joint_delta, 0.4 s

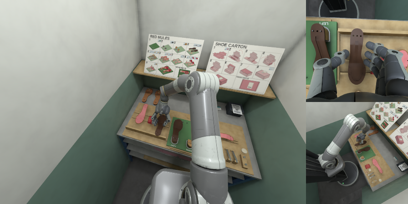R joints -4 54 17 88 -23 72 -81, 540 188 902, -39 7 -92, 17 99 0, 46, tips 0 -35 176, 30 33 178, 0 34 178, -30 33 178. Torso joints 842. Base. Camera 19 169 1711, 67 10 -73, 15 -99 0

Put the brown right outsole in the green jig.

R500511499500503486504501t500500500i500500500m500500500r500500500 B500500500
